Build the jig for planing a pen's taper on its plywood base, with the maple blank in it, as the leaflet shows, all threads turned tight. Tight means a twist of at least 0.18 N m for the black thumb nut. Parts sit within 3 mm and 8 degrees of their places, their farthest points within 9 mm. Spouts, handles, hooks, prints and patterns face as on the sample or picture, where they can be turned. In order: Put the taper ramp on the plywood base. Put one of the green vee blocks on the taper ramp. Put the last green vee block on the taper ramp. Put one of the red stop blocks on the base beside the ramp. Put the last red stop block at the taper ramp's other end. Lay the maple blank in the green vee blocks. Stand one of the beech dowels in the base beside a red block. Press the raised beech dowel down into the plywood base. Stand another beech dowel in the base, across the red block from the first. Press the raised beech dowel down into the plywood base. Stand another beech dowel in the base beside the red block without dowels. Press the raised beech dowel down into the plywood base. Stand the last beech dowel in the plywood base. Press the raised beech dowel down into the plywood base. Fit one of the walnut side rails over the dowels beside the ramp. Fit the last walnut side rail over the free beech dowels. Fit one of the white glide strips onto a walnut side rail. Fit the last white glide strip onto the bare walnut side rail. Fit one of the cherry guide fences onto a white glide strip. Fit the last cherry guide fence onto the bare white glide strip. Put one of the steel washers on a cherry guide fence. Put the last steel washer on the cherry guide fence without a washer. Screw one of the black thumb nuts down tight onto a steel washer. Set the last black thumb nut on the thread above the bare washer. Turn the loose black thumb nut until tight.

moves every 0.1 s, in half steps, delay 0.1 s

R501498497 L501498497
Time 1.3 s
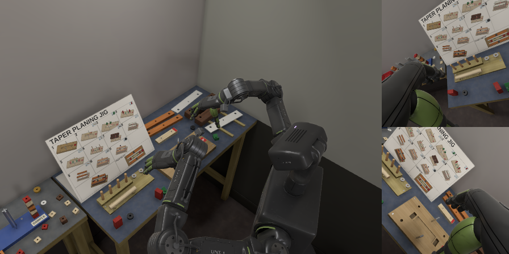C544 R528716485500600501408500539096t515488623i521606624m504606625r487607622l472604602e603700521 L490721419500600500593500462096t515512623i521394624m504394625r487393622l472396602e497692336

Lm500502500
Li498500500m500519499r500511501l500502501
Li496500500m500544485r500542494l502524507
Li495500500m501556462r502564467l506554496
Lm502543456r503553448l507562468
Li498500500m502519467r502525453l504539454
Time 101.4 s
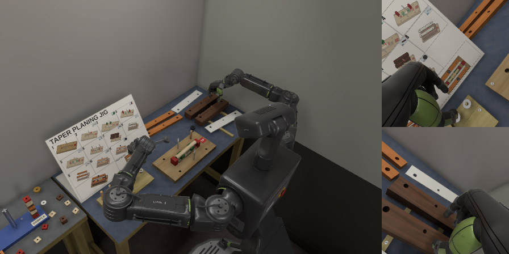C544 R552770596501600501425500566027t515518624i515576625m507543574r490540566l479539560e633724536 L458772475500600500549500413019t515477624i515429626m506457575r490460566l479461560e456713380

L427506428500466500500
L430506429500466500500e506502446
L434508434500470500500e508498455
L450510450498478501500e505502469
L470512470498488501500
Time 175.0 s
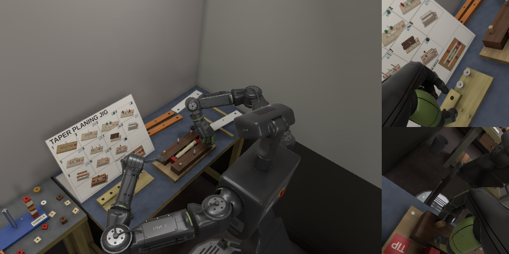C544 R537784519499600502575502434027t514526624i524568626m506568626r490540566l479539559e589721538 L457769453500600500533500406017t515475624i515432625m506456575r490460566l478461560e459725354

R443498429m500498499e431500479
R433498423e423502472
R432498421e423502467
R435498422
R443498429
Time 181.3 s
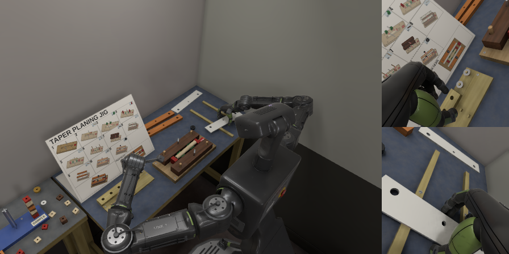C544 R570798581501600501436500577056t515510624i524580625m506582625r490540566l479539559e649724528 L457769453500600500533500406017t515475624i515432625m506456575r490460566l478461560e459724354

Rt500504500i500495500m500495500
Rt500504500i500495500m500495500
Rt500499500i500501500m500495500
Rt500501500i500501500m500499500
Rt501508500i500498500m500498500r500500499
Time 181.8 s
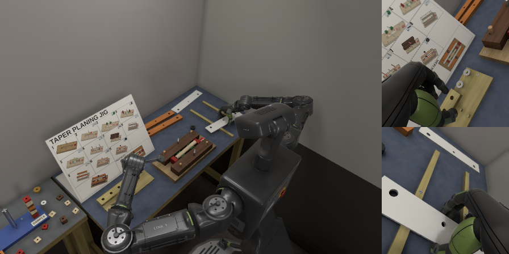C544 R570798580501600501436500577052t515511624i524578625m506577625r490540566l479539559e649724528 L457769453500600500533500406017t515475624i515432625m506456575r490460566l478461560e459724354

R501494497t501515499i499494500m500496499r500500497l500500498
R497482495502496499500t501518498i499492499m500493498l501500497
R494466487502486499500t501516498i499492499r500500497
R484456470500468500500t501517498i500490499m500491498r500500497l501501497
R474450455500448500500r500500497
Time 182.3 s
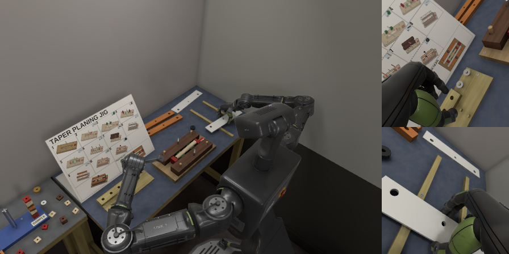C544 R569794579501600502430500571049t515514625i523577625m507577625r490540563l480539557e650723527 L457769453500600500533500406017t515475624i515432625m506456575r490460566l478461560e459724354

R468448446500436500500r500500497l500500498
R467446443500432500500t500517497r500500497l500500498
R465444439500430500500
R463446440498428501500r500501497l500501498
R463454440498428501500
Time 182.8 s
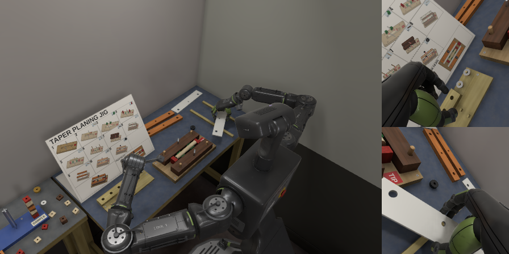C544 R559779562501600502401500511048t514513624i524576626m507577625r491540559l479540553e650722528 L457769453500600500533500406017t515475624i515432625m506456575r490460566l478461560e459724354

R466464441500430500500
R466476441500430500500t502517498r499501499l500501499
R465488439500430500500e446492527 Le498500501
R466496441500430500500
R466496441500430500500r500501499l500501499
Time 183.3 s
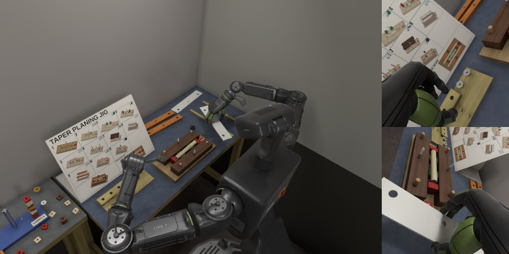C544 R550774548500600502412501452048t515513624i524576626m507577625r490541557l479541552e640721533 L457769453500600500533500406017t515475624i515432625m506456575r490460566l478461560e459724354

R466498441500430500500
R464498442500430500500
R466498441500430500500
R467498443500432500500e416498515
R466498441500432500500e412496510
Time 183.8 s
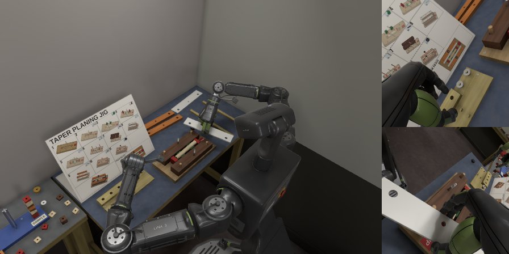C544 R539773530499600501468501405048t515513624i524576626m507577625r490542556l478542551e616721540 L457769453500600500533500406017t515475624i515432625m506456575r490460566l478461560e459724353

R466498441500430500500e407498504
R467500443499432498500e407500499
R466498441500432500500e405498491
R466498441500430500500e405496485
R469498442500432500500
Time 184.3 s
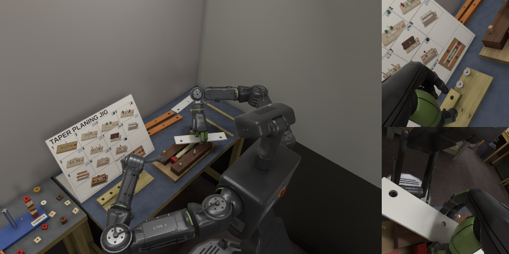C544 R529774514500600500534500406048t515513624i524576626m507577625r490542556l478542551e591720539 L457769453500600500533500406017t515475624i515432625m506456575r490460566l478461560e460724353

R469496444500434500500
R472498449500440500500
R478504462500456500500
R487508477501472502500
R498506490501486502500t503517498r500501500
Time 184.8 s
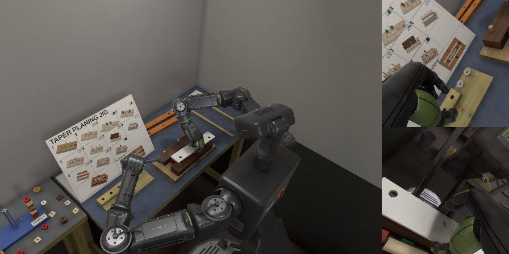C544 R521775502500600500574500433048t515513624i524576626m507577625r490542556l478542551e572721532 L457769453500600500533500406017t515475624i515432625m506456575r490460566l478461560e460724353

hold
R504498500
Re496492497
hold
hold
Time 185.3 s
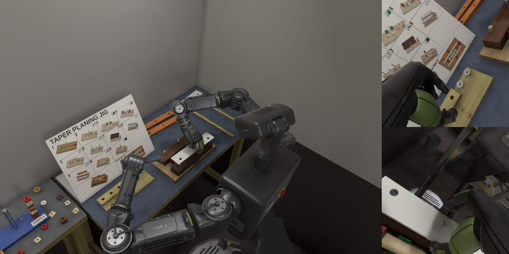C544 R521775502500600500575500434048t517513624i524576626m507576625r490543556l478542551e572720532 L457769453500600500533500405017t515475624i515432625m506456575r490460566l478461560e460724353

Rt500518497m499492498
hold
R505498502
R505500502
hold
hold
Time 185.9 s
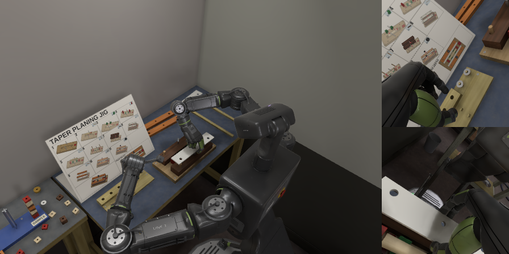C544 R521775502500600500575501434048t516513624i524577626m506577625r490543556l478542551e572720532 L457769453500600500533500406017t515475624i515432625m506456575r490460566l478461560e460724353

hold
R503500501501500497500
R502502499504498494500e488492492
R502506499504498494500
R502506499503498496500e489492494
R504508498t500517498e494490496
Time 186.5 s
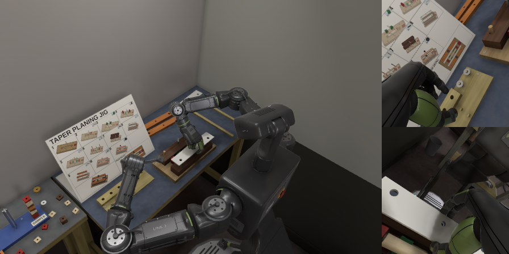C544 R521777502503600503576499435048t516513624i524577626m506577625r490543556l478542551e570719531 L457769453500600500533500406017t515475624i515432625m506456575r490460566l478461560e460723353

R504510498
R504512500
R503506501
R503508501
R503510501
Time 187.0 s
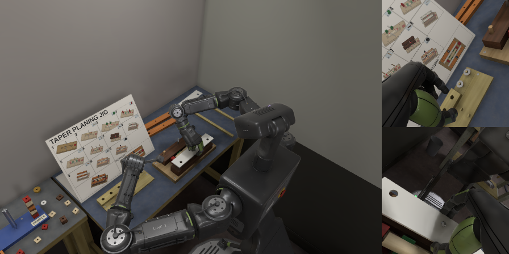C544 R522780502503600503576499435048t515513624i524576626m506576625r490543556l478542551e569719531 L457769453500600500533500406017t515475624i515432625m506456575r490460566l478461560e460724353

R503510501
R502508499
R502508499
R503498501
hold
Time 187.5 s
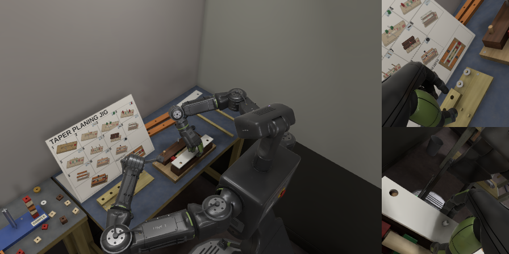C544 R522781502504600503576499435048t515513624i524576626m506576625r490543556l478542551e569721531 L457769453500600500533500406017t515475624i515432625m506456575r490460566l478461560e460724353

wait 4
Rt500515499i499493499m500494499
Rt500506500i499497500m500497500
Rt500499500i500501500m500501500
Rt500497500i500503500m500503500
Rt500495500i500505500m500505500
Rt500494500i500509500m500509500r500499502l500499503
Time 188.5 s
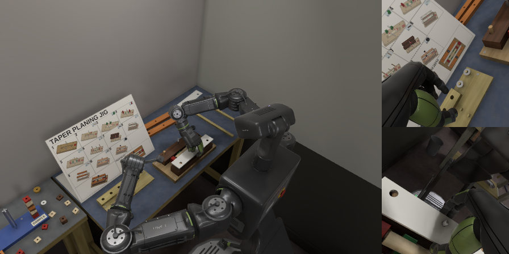C544 R521781502503600503576499435054t515510625i524579626m506579625r490543556l478542551e569721531 L457769453500600500533500406017t515475624i515432625m506456575r490460566l478461560e460724353

Rt500497500i500507500m500506500r500498506
Rr500499505l501498506
Rt500501500r500499503l500499504
Ri500499500r500500502l500500503
Rt500501500r500500502l500500502
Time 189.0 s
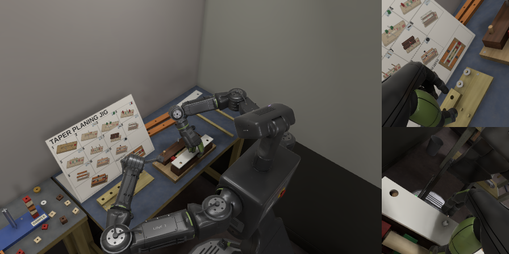C544 R521781502503600503576499435063t515508625i524585626m506585626r490541562l478540557e569721531 L457769453500600500533500406017t515475624i515432625m506456575r490460566l478461560e460724353

Rr500500502
Rr500500502
Rt500503500i500498500m500496500r500499503l501499502
R502484499t500511500i500489500m500488500
R504468498m500488500
R510474507501500502500t500511500i500489500m500488500
R518490514t500510500i500487500m500489500
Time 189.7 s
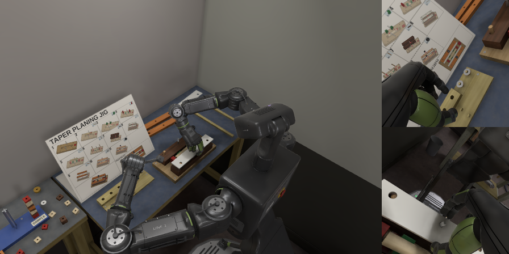C544 R522777502503600503576500435043t515517625i524575626m506574626r490540566l479539560e570719531 L457769453500600500533500406017t515475624i515432625m506456575r490460566l478461560e460724353

R522498519499500503500t500510500i500494500m500494500
R523498520t500506500i500493500m500495500
R522500519499500503500t500505500
R522500519t500502499i500496499m500497499
R520498519499502503500t500502500i500499500m500499500e524494509
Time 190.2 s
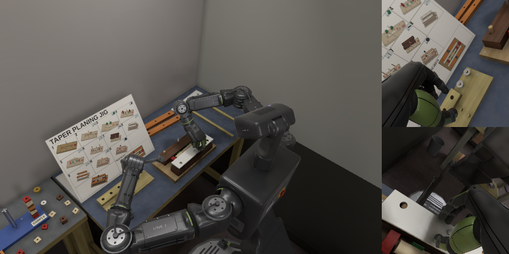C544 R526777507501600503576501435024t515527625i524565626m506565626r490540566l479539560e576719534 L457769453500600500533500406017t515475624i515432625m506456575r490460566l478461560e460724353

R520498519
R521498517501500502500t500501500i500501500
R522498519501500502500
R522500519499500503500
R521500517499500503500
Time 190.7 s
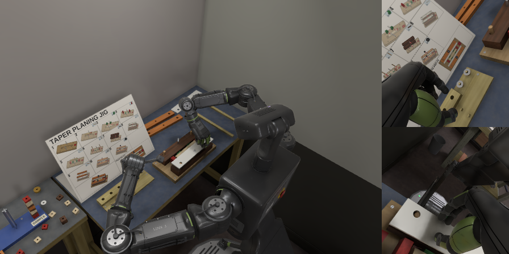C544 R532777513499600502575502434020t515529624i524564625m506565626r490540566l479539560e584718537 L457769453500600500533500406017t515475624i515432625m506456575r490460566l478461560e459724353

R514504511
R506508504
R502508499
R501506497
R501510497
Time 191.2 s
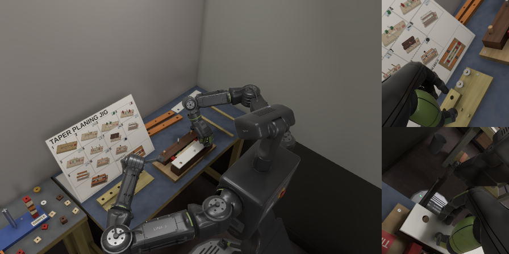C544 R534778515498600502575503434020t515529624i524564625m506564626r490540566l479539560e586719537 L457769453500600500533500406017t515475624i515432625m506456575r490460566l478461560e459724353

R501512497
R501516497
R502522499m500501500
R500524500
hold
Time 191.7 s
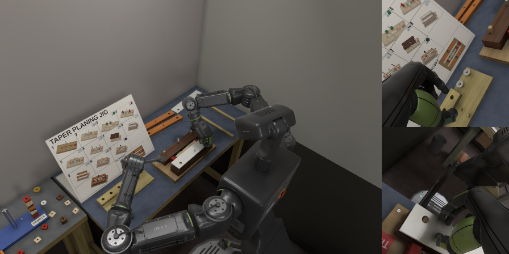C544 R534778515498600502575503434020t515528624i524563624m506563625r490540566l479539560e586719537 L457769452500600500533500406017t515475624i515432625m506456575r490460566l478461560e459724354

Rt499502500i499502502m500502501
hold
Ri499503502m500502501
R498520501t500502500
R496516502
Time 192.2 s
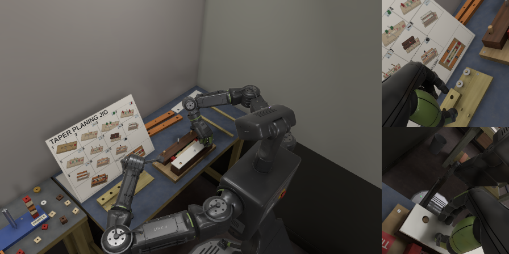C544 R534778515499600503576503434020t515529625i523563625m506565625r490540566l479539560e585719537 L457769452500600500533500406017t515475624i515432625m506456575r490460566l478461560e459724354

R496514500t500502500i500503501
R498514496m500499500
R499514494
R503514492t499499500i500501500
R506514493e503498501
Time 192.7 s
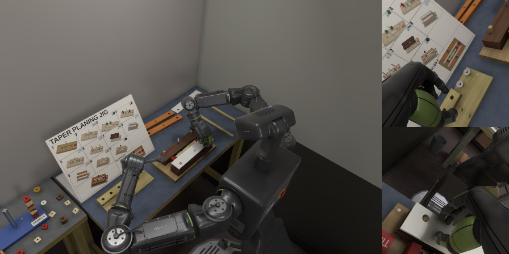C544 R533778515499600502575502434018t516531624i524564626m506564626r490540566l479539560e585719537 L457769453500600500533500406017t515475624i515432625m506456575r490460566l478461560e459724354

R507514497
R507514501t499499500
R507514506t499498500i500504501m500501500
R503514507i501505501
R502514508
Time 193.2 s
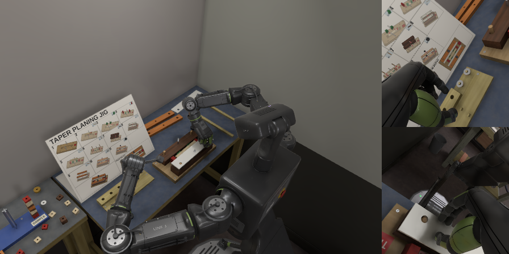C544 R534778514498600502575503434018t515530624i523562625m506563625r490540566l479539560e586718537 L457769452500600500533500406017t515475624i515432625m506456575r490460566l478461560e459724353

R499512507i501505502m500501500
R498512505t500497501i501505502
R501516502t500496501
R504520500i501504501
R506526499t500495501
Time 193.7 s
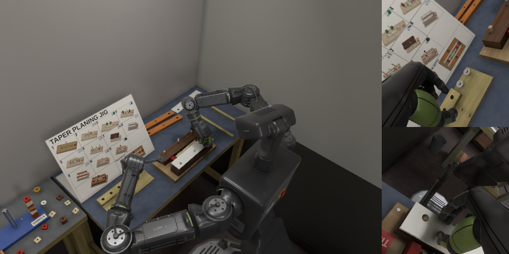C544 R533778515499600502575502434018t515531624i523565625m506565625r490540566l479539560e585719537 L457769453500600500533500406017t515475624i515432625m506456575r490460566l478461560e459724354

R504530500m500499500
R504532503i501505502
Rt500499500i501504501
R502532504t501505499i500501500m500498499r500500499l500500499
Rt501510498i500498500m500496499r500500497l500500497
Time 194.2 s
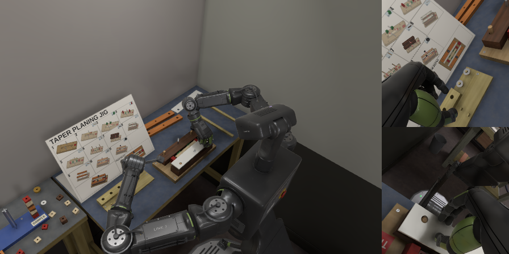C544 R534779514498600502575503434019t515529624i523562624m506564625r490540566l479539560e585719537 L457769452500600500533500406017t515475624i515432625m506456575r490460566l478461560e459724354

Rt501514497i499496500m500495499r500500498l501500498
R502524504t501510498i500499501m500499500r500500498
R502512504t500492501i500510502m500512501r500500501l500500501
R502504504t500474503i501521502m500524502r500500502
R502496504t500469502i501522501m500524501l500500502
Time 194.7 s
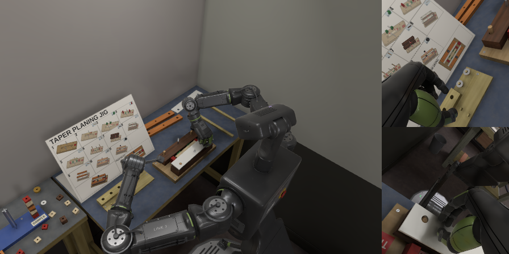C544 R534779514499600502575503434014t515536622i523563624m506566625r490540564l479539558e585719537 L457769453500600500533500406017t515475624i515432625m506456575r490460566l478461560e459724354

R503492501t500470500i500523500
R500486500497500499500t500483499i500509499l500500501
R497488499t500495500i500503500
R496492502t500502500
R497496504t500504500i500499500
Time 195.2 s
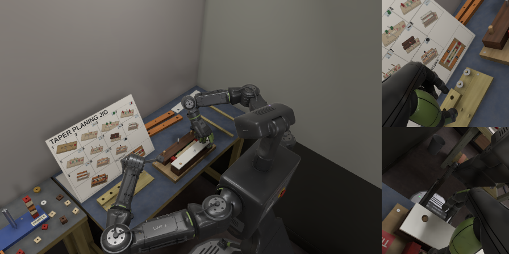C544 R533777515499600501575501434069t515503624i524587625m506586625r490540566l479539560e585719537 L457769453500600500533500406017t515475624i515432625m506456575r490460566l478461560e460724353

Rt500503500
R501502502
R500504500
R502506499
R502508499
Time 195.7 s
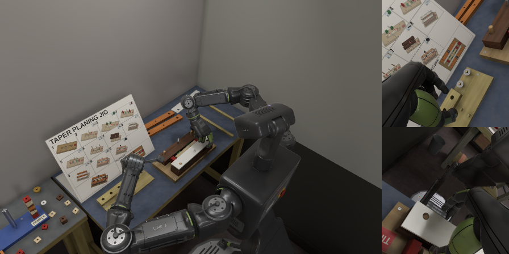C544 R532778516499600501575501434065t515507624i524587625m506586625r490540566l479539560e584719537 L457769453500600500533500406017t515475624i515432625m506456575r490460566l478461560e460724353

R502510499
R504512498
R504514498
R503512501
R503508501
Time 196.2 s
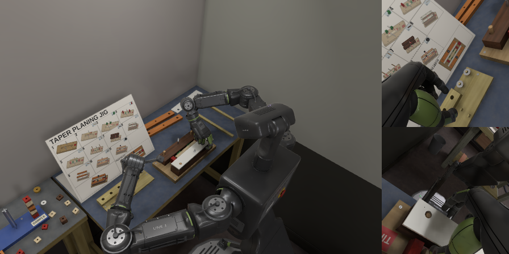C544 R532781516499600501575501434065t515507624i524587625m506586625r490540566l479539560e584721537 L457769453500600500533500406017t515475624i515432625m506456575r490460566l478461560e460724353

R502506499
hold
hold
Rt500502500i500498500m500499500
Rt500506500i500494500m500495500
hold
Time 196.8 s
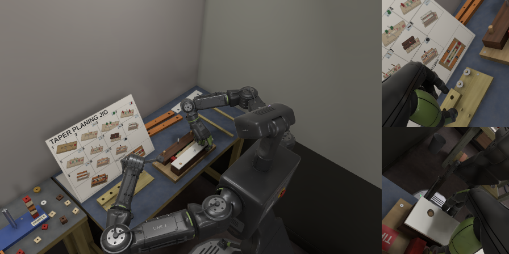C544 R532782516499600501575501434061t515509624i524585625m506585625r490540566l479539560e584721537 L457769453500600500533500406017t515475624i515432625m506456575r490460566l478461560e460724353

Rt500506500i500495500m500495500
Rt500505500i500495500m500495500
Ri500495500m500495500
Rt500499500i500495500m500495500
Rt500504500i500499500m500499500
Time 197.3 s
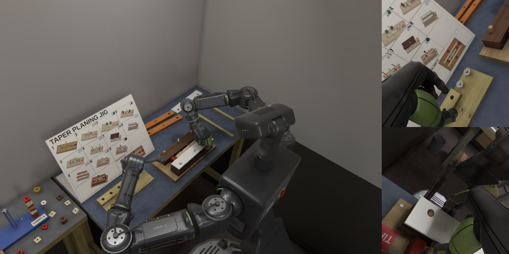C544 R532782516499600501575501434050t515513624i524578625m506578626r490540566l479539560e584721537 L457769453500600500533500406017t515475624i515432625m506456575r490460566l478461560e460724353

Rt501511499i499497500m500497499r500500498l500501498
Rt501518498i499495499m500495498r500500497l501500497
Ri499494499m500494498l501500497
Rt501516498i499491499m500491498r500500497l501501497
Rt500513498i500491499m500494499r500500497l501500497
Rt500513498i500490499m500495500l500500498
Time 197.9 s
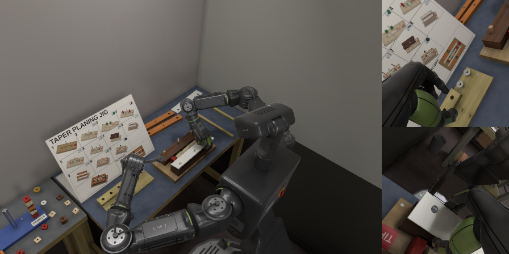C544 R532783516499600501575501434039t516520624i523576625m506572624r491540562l479540556e584721537 L457769453500600500533500406017t515475624i515432625m506456575r490460566l478461560e460724353

Rt500514497i500490499r499500497l500500498
Rt500515497l500500498
Rt500516497i499492499r500501497
R504496498r500501498l500501498
R503496496500500500500
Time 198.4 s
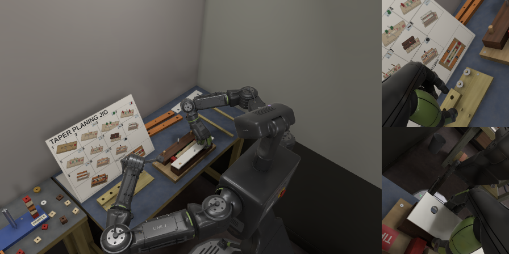C544 R532782516499600501575501434037t516520624i524574625m506569624r490541558l479540552e584721537 L457769453500600500533500406017t515475624i515432625m506456575r490460566l478461560e460724353

R504496494500502500500
R504498494r500501499l500501499e498496501
R502502495e496498500
R502506495e493502499
R503508496t499516497i500494500m500498500r499502499
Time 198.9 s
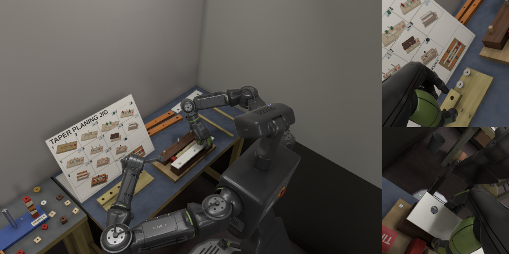C544 R532783515499600501575501433036t516520624i524573625m506568624r490542556l478541551e584721537 L457769453500600500533500406017t515475624i515432625m506456575r490460566l478461560e460724353

R503508496
R503510496
R503508496i499495499
Rt499514497
hold
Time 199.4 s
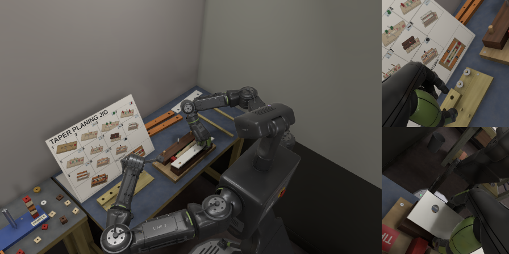C544 R532784515499600501574502433033t515521624i524572625m506567624r490543556l478541551e584722537 L457769453500600500533500406017t515475624i515432625m506456575r490460566l478461560e460724353

hold
R502498499500500500500
hold
Ri500494499
Rt500512497
R502498499500500500500
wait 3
Rt500511498i499495500
Rt500505499i500498500
Rt500499500i500501500
Rt500497500i500502500m500503500
Rt500496500i500504500m500505500
Rt500488500i500512500m500515501r500499502l500499502
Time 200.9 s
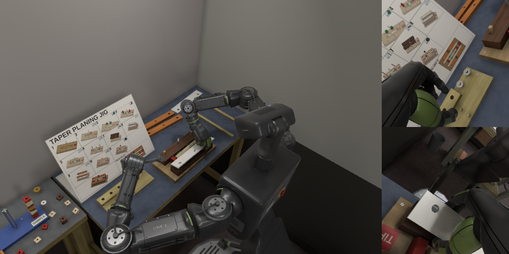C544 R532784516499600502574502433038t515519624i524576625m506569624r490543556l478541551e584722537 L457769453500600500533500406017t515475624i515432625m506456575r490460566l478461560e460724353

Ri500512500m500514501r500498506l501498505
Rt500492500i500506500m500511501r500499504l500499504
Rr501497504
Rm500502500r500498504l500500502
Rm500501500
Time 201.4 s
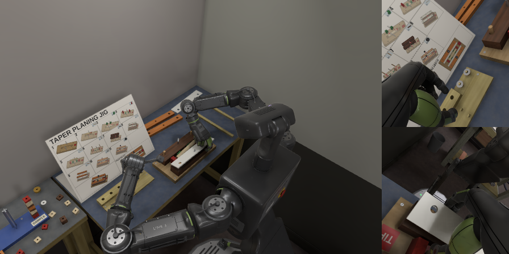C544 R532784516499600502574502433060t515510624i524585625m506583625r490540561l478540555e584722537 L457769453500600500533500406017t515475624i515432625m506456575r490460566l478461560e460724353

Rt500499501r500500502
Rr500500502l500500502
hold
Rt499499500r500501502
R503496496l501500501
